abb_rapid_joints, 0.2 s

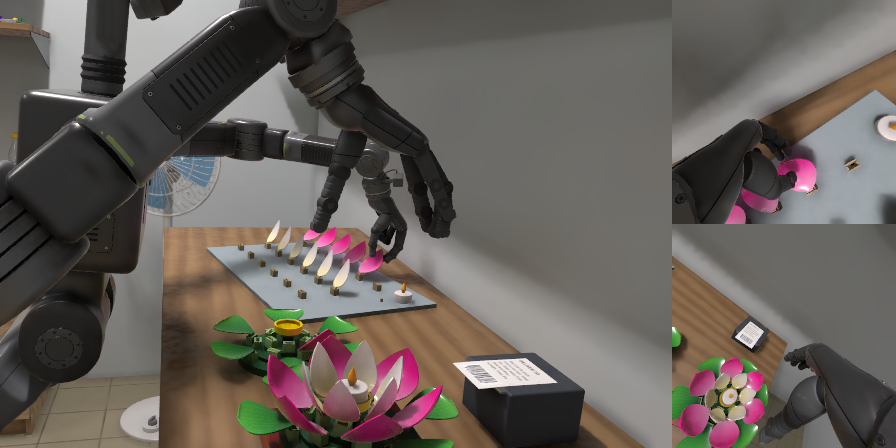R joints 130 99 -83 117 -87 95 -162, 329 -462 302, 0 0 -100, 100 0 0, 96, tips 15 -12 123, 21 106 124, 4 106 125, -13 107 122, -28 104 102. L joints 93 41 -92 72 78 -73 45, 599 277 67, -33 -8 -94, -92 -20 34, 23, tips 15 -28 124, 24 -65 125, 6 -66 126, -10 -40 66, -22 -39 59. Torso joints 244. Base. Camera 129 -1041 425, 26 94 -21, 97 -25 6
T_ROB_R: MoveAbsJ [130.3,99.5,-83.3,117.2,-87.4,94.5,-162.2], vmax, fine, tool0;
T_ROB_R: g_MoveTo 96.0;
T_ROB_R: Set_thumb [15.0,-12.1,123.1];
T_ROB_R: Set_index [21.1,105.7,124.2];
T_ROB_R: Set_middle [4.0,106.3,125.3];
T_ROB_R: Set_ring [-12.5,106.7,121.6];
T_ROB_R: Set_little [-28.1,104.4,102.2];
T_ROB_L: MoveAbsJ [92.6,41.1,-92.5,71.5,78.1,-73.2,45.3], vmax, fine, tool0;
T_ROB_L: g_MoveTo 22.5;
T_ROB_L: Set_thumb [14.8,-27.9,124.2];
T_ROB_L: Set_index [23.8,-65.3,125.3];
T_ROB_L: Set_middle [6.2,-65.5,125.6];
T_ROB_L: Set_ring [-10.2,-40.0,65.8];
T_ROB_L: Set_little [-21.7,-39.2,59.5];
Set_torso [243.9];
Set_base [0.0,0.0,0.0];

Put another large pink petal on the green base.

T_ROB_R: Set_thumb [14.9,-12.0,123.1];
T_ROB_L: g_MoveTo 14.6;
T_ROB_L: Set_thumb [14.8,-32.9,124.2];
T_ROB_L: Set_index [23.8,-60.3,125.3];
T_ROB_L: Set_middle [6.2,-59.5,125.6];
T_ROB_L: Set_ring [-10.3,-39.9,65.8];
T_ROB_L: Set_little [-21.1,-39.1,59.0];
